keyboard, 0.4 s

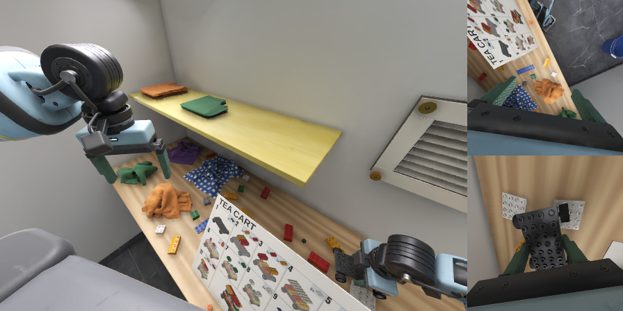R 387 573 178, 9 97 21, -37 23 -90, 63. L -213 246 258, 1 100 0, -99 1 -12, 110. Base. Head 17 37. Camera 648, 0 60 80, 100 0 0

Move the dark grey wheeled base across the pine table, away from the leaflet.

R> x19 B -11 12 -7.2
